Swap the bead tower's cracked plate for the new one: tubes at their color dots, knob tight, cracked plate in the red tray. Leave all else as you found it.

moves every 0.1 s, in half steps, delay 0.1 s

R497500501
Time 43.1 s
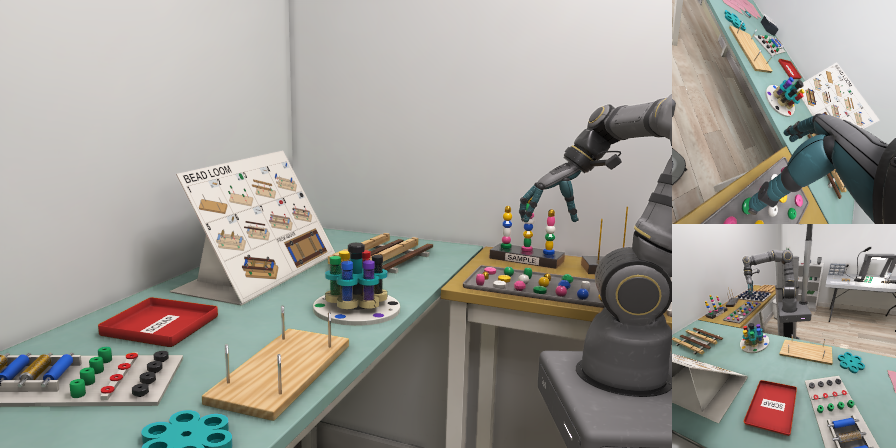C513 R610576581500600500400500506081t513490603i518589604m503590605e644525505

R497496501
R497484501e500484500
R498466499e500466500
R498448499e500450500
R497436501e500444500
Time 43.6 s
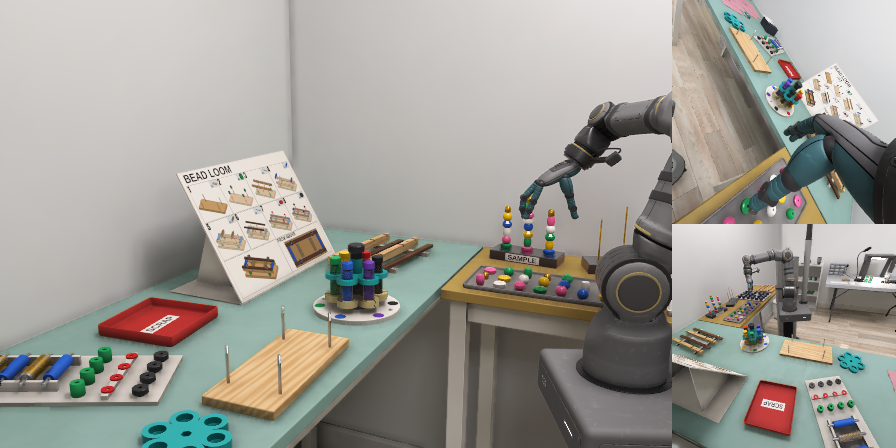C513 R610574581500600500400500506081t513490603i518589604m503590605e644523505

R497434501e500444500
R497438501e500444500
R498442499e500444500
R497444501e500444500
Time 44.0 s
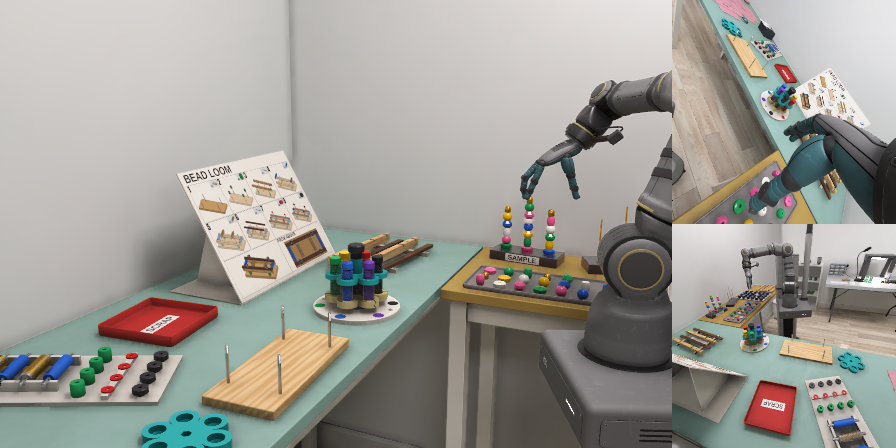C513 R610563581500600500400500506081t513490603i518589604m503590605e644514505

R497446501e500444500
R497446501e500444500
R499454502e500444500
R500468500e500456500
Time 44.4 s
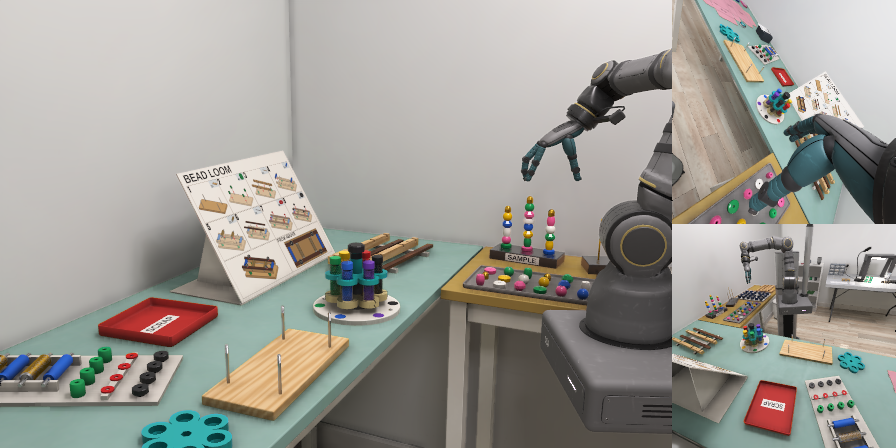C513 R610554581500600500400500506081t513490603i518589604m503590605e644504505

R497484501e500474500
hold
hold
hold
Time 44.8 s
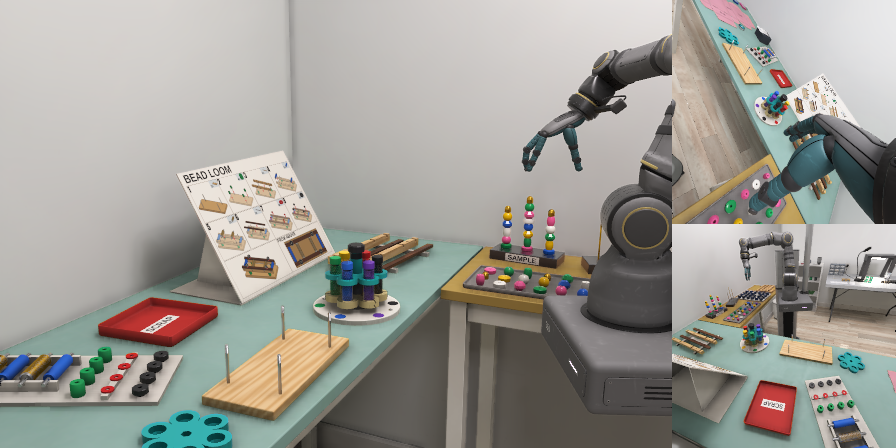C513 R610550581500600500400500506081t513490603i518589604m503590605e644498505

hold
B504504496
B511512487
B519522477
R494498494 B527530469
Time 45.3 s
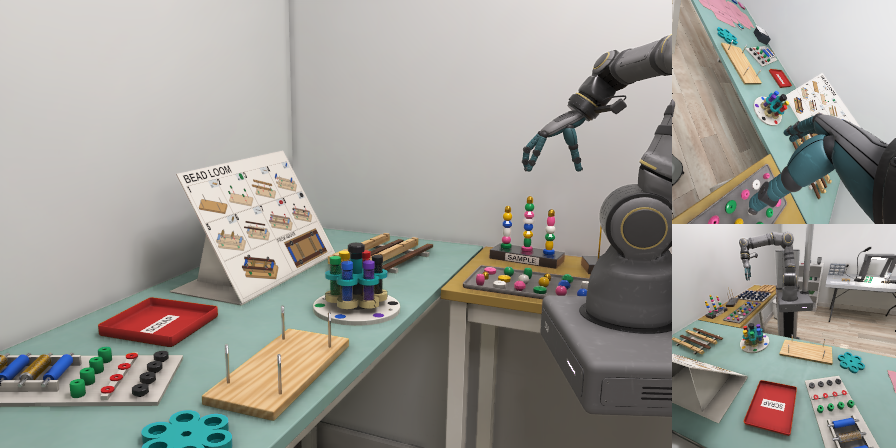C513 R610550580500600500400500508081t513490603i518589604m503590605e642498503

B534537461
B539543455
B543547450
B545549448
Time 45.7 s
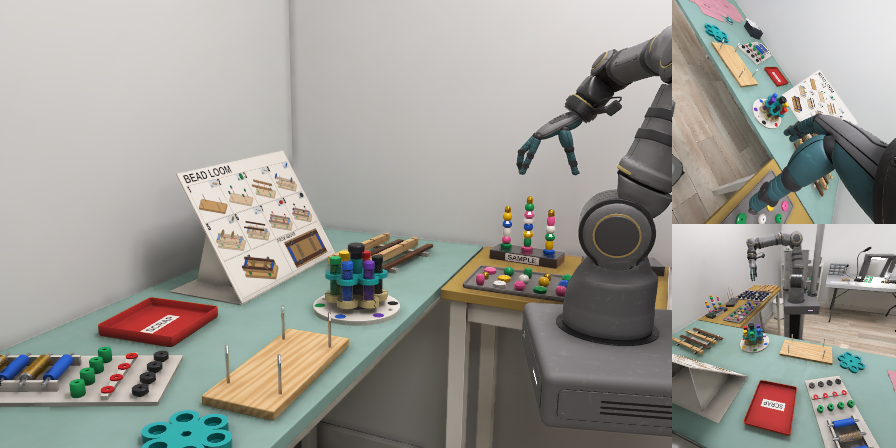C513 R603550569500600500402500518081t513490603i518589604m503590605e627498489

B546548448
B544546450
B540543454
B535538459
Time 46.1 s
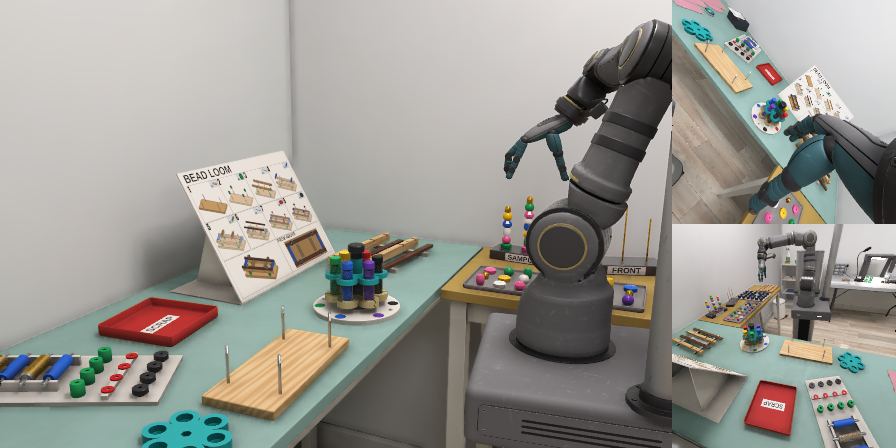C513 R593550554500600500406500533081t513490603i518589604m503590605e605499471

B529532467
B521524475
B512514485
hold
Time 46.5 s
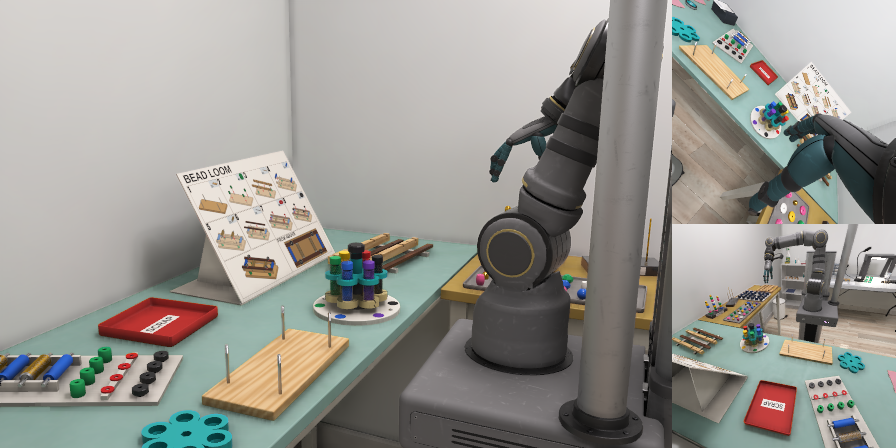C513 R584549545500600500409500542081t513490603i518589604m503590605e588499462

hold
hold
hold
hold
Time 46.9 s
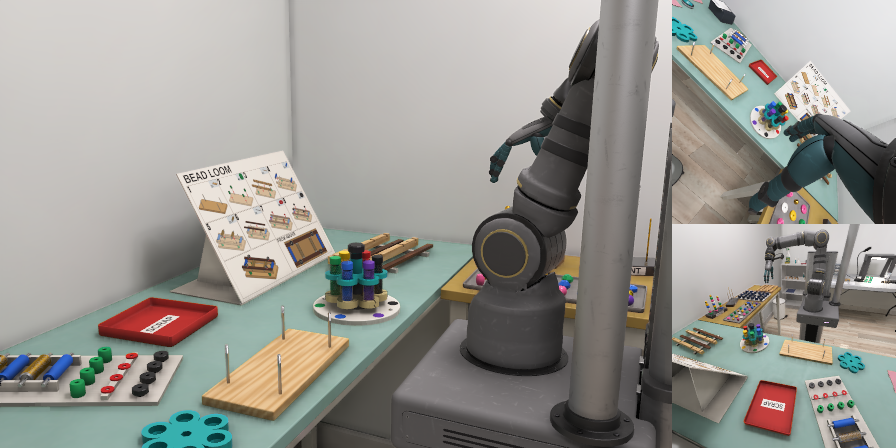C513 R584550544500600500410500543081t513490603i518589604m503590605e587499461

hold
R481506517500514500500t500501500i500499500m500499500
R463514534500528500500t500506501i500494501m500493500
R435526555500538500500t500511501i500488501m500488500
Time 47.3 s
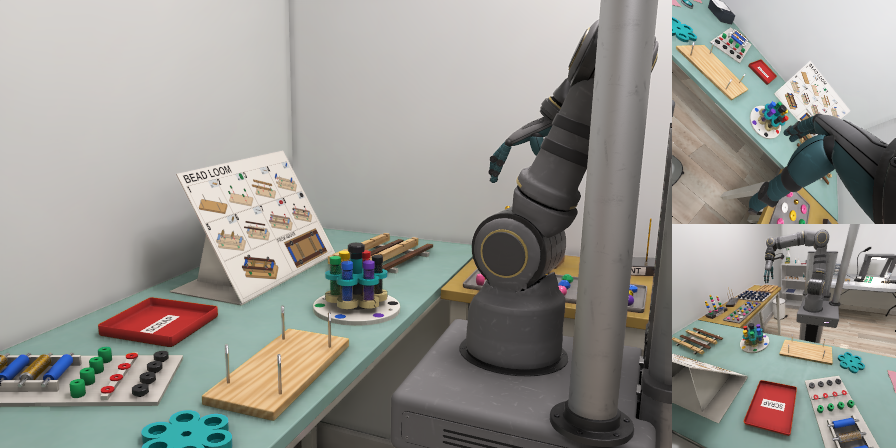C513 R584550545500600500411500545081t513490603i518589604m503589605e586498461

R417534571500542500500t500515501i500486501m500488500
R404540577500542500500t500513500i500488500m500488500
R397542578500542500500t500504500i500499500m500499500
R392544575500542500500t501517499i500489499m500493499
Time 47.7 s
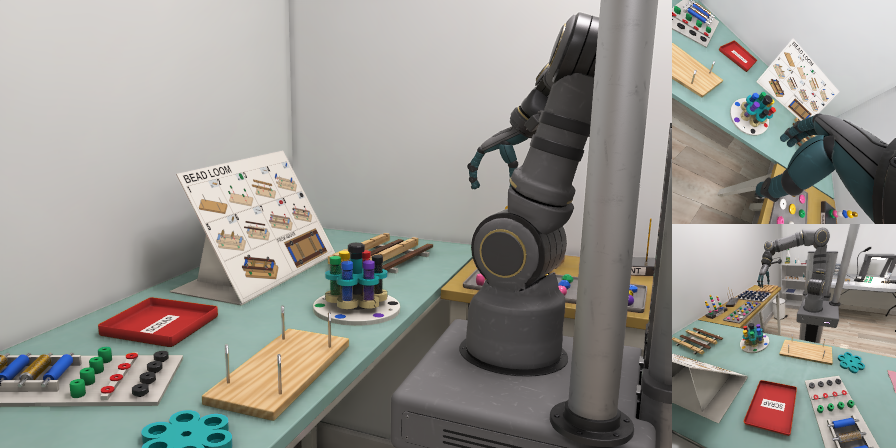C513 R572555555500600499423500564059t513504605i518574606m503576605e580496465

R389544571502542501500t500503500i500497500m500496500
R385546567502542501500t500502500m500495500
R384546561502542501500m500498500
R380548555502542501500
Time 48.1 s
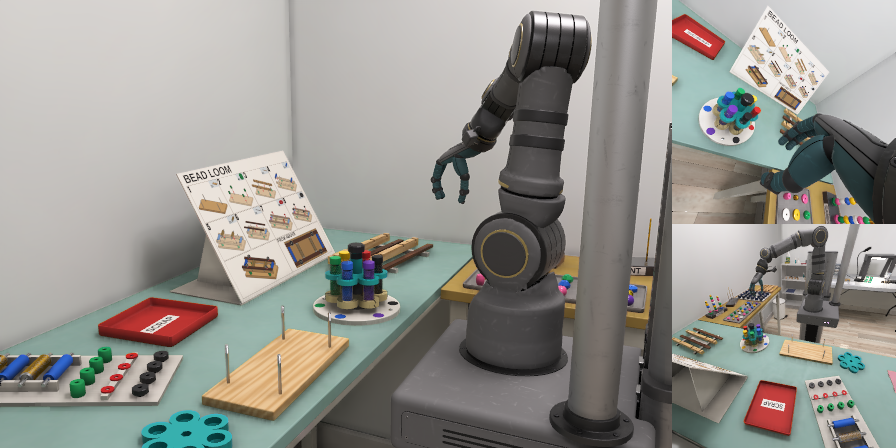C513 R554562567500600499441501581046t513511605i518569605m503571605e569494473

R380550548502542501500m500499500
R376550541502542501500
R374550533503542499500
R376550525503542499500
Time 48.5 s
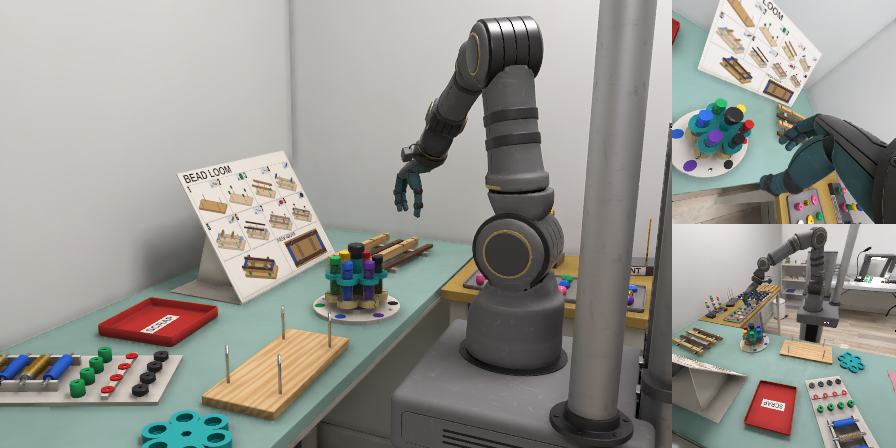C513 R535571575500600499462501593048t513509605i518570606m503570605e556495480

R381546516502542501500
R403540510500542500500
R424530506500540500500
R453518502502528501500e425538486
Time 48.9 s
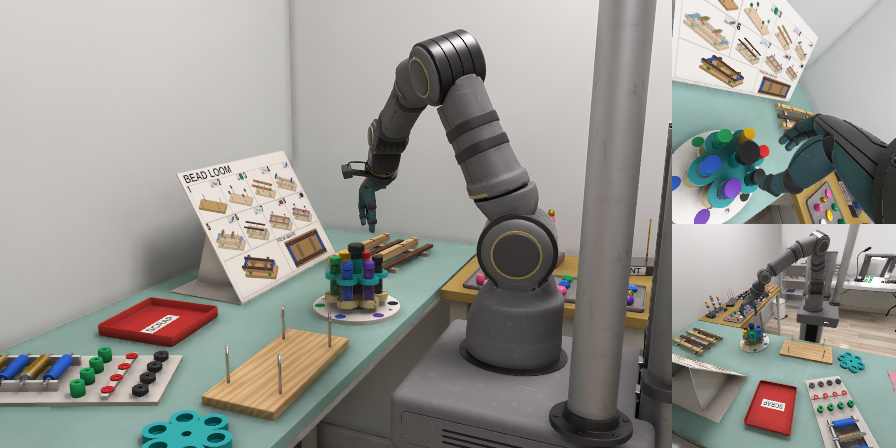C513 R515579579500600499486501599048t513509605i518570606m503569605e537501483

R477508501502516501500e460522489
Re485508494
hold
hold
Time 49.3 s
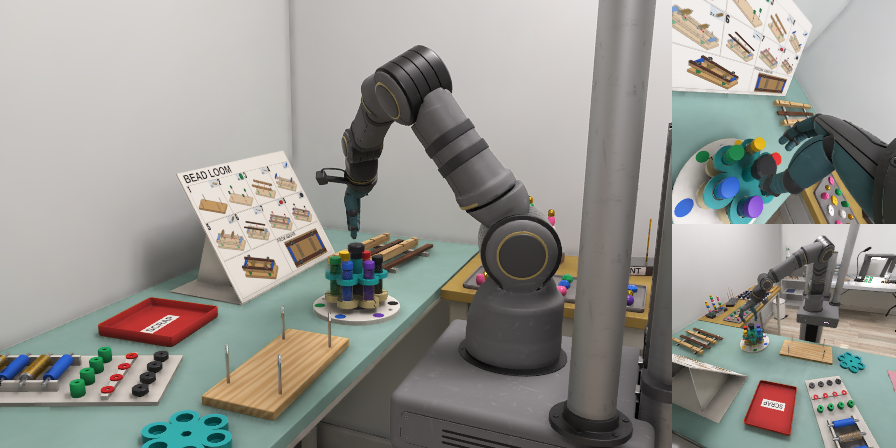C513 R509581579500600500499500600048t513509605i518570606m503569605e527506481

R504516500500514500500
R506530501500530500500
R506528501500550500500
R503516502500566500500
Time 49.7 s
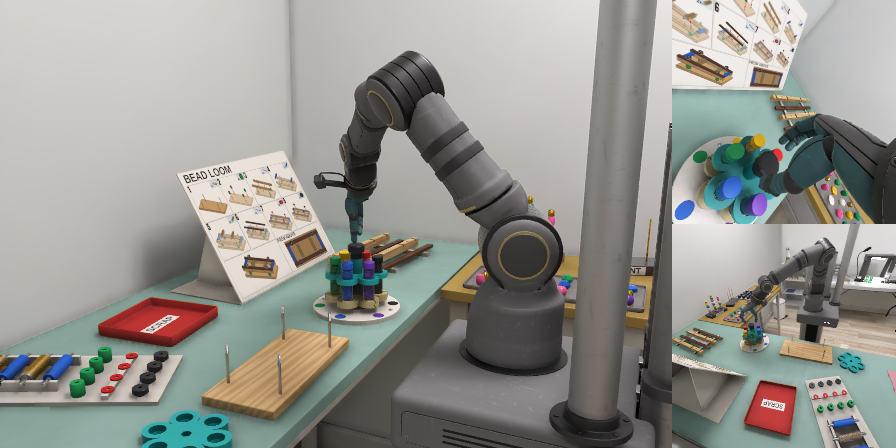C513 R510584579500600500509500600048t513509605i518570606m503569605e525508481

R501504503500584500500
R501500503500600500500
R499500502501612498500
R502500501501616498500
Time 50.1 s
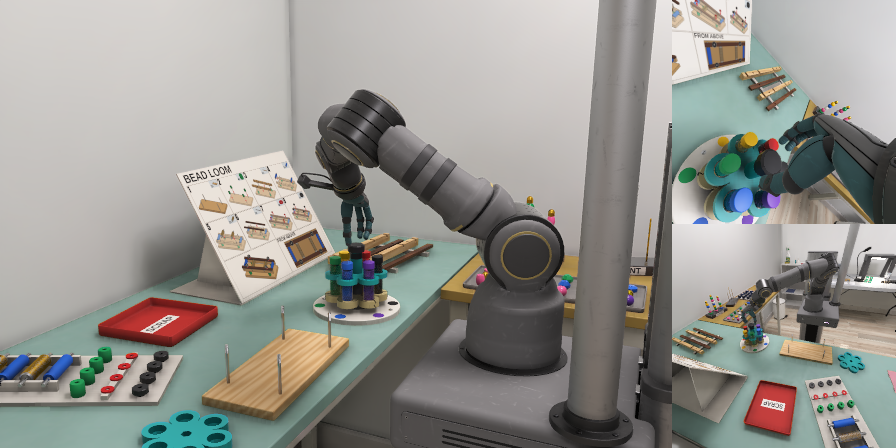C513 R510585579499600499555501583048t513509605i518570606m503569605e511520480

R502500501501618498500
R502502501500616500500
R503500499500604500500
R503504499498590499500
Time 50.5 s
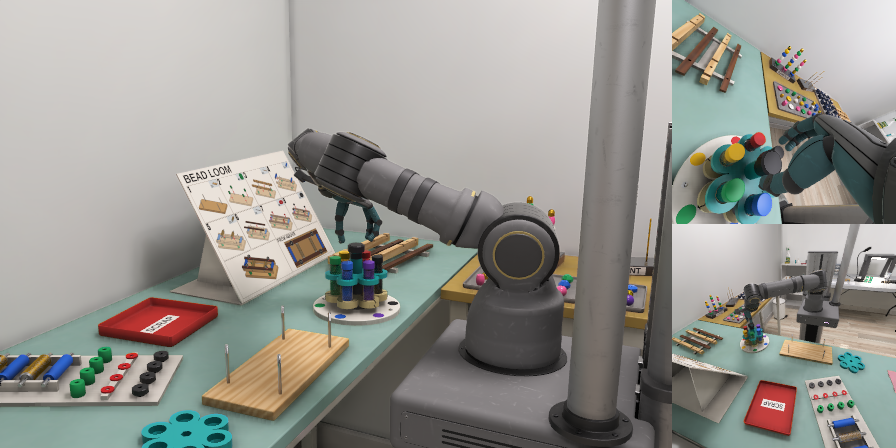C513 R510585580500600501595500530048t513509605i518570606m503569605e506535491

R503518499498570499500
R503532499497554501500
R501530498499534502500
hold
